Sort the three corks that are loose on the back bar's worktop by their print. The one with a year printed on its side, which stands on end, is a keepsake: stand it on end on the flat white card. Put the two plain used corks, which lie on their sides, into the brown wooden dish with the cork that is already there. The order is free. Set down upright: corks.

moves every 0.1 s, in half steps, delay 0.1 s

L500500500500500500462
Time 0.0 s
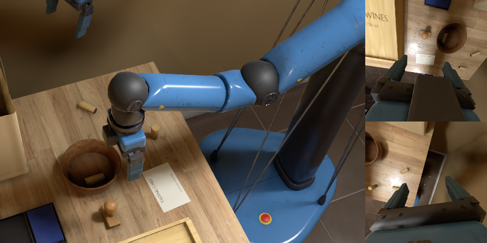C554 R450782527479597488424492564094e528759562 L492780428500600500460500591094e562746458

L504506509499502506500
L510514522496502514500
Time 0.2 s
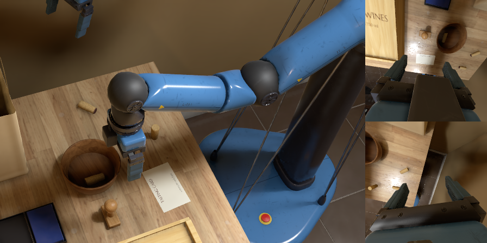C554 R450782527479597488424492564094e528759562 L492780428499600500460500592094e562746458

R502498501 L521528542493506519500
L532538562493510519500
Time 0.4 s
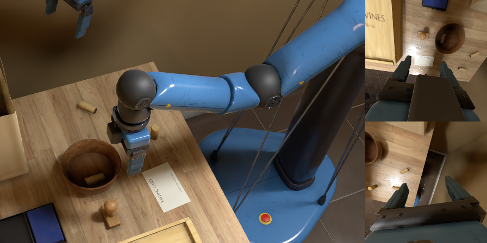C554 R449782527479597488424492564094e528759562 L494782431493600498461499592067e565751460

L539546577497512517500
L542550580499514513500
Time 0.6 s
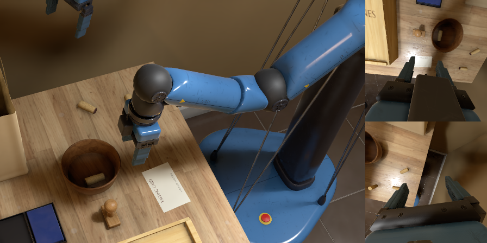C554 R450782527479597488424492564094e528759562 L499788441484599496466498594056e576764468

L542550580499516513500
L540550579496518518500
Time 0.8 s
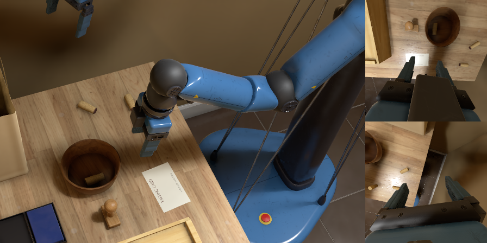C554 R450782527479597488424492564094e528759562 L502793448480598496471498596056e580768471

L540550579494518525500
L540550579494516525500
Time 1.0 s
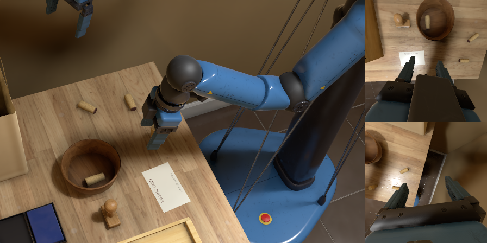C554 R449782527479597488424492564094e528759562 L508800459469595496479498598056e596778480

L539550581494516525500
L537550580495516523500
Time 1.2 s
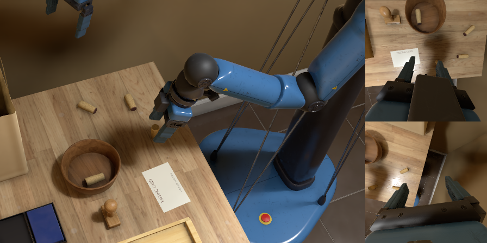C554 R450782527479597488424492564094e528759562 L511804466463593495484498599056e602780482

L532548570497512520500
L524544555498508515500
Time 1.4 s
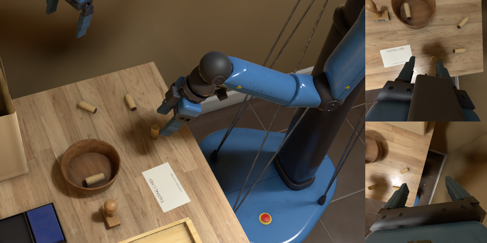C554 R450782527479597488424492564094e528759562 L516811476453588496490499600056e619784487

L513536536498506511500
L504524517500504504500
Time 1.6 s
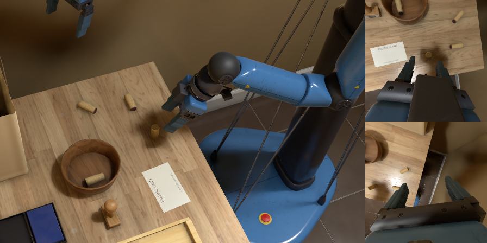C554 R450782527479597488424492564094e528759562 L518814480450587496492500600056e622785488

L500514507
hold
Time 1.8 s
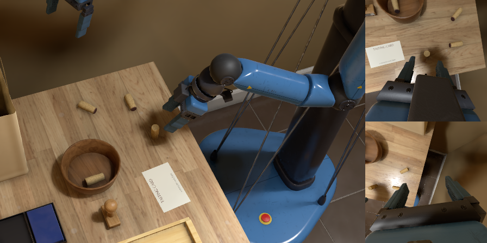C554 R450782527479597488424492564094e528759562 L517816481449586497493500600056e625785488

hold
hold
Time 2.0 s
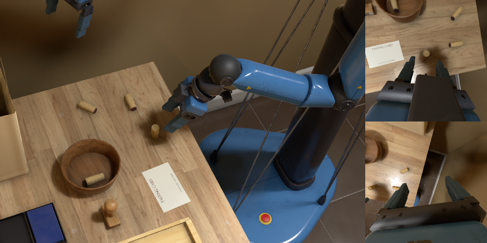C554 R450782527479597488424492564094e528759562 L517817481449586497493500600056e625785488

L489516498
L478534498
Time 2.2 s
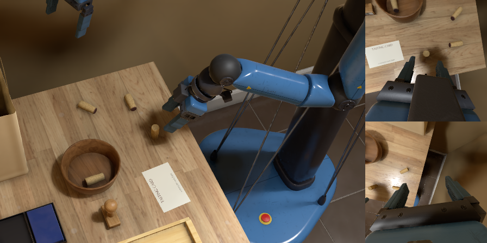C554 R450782527479597488424492564094e528759562 L517817481449586497493500600056e625785488

L471544498
L469550497
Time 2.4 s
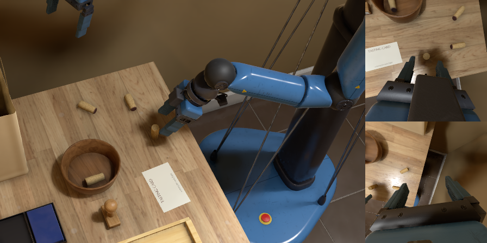C554 R450782527479597488424492564094e528759562 L513823481449586497493500600056e622785488

L473544497
L479532499
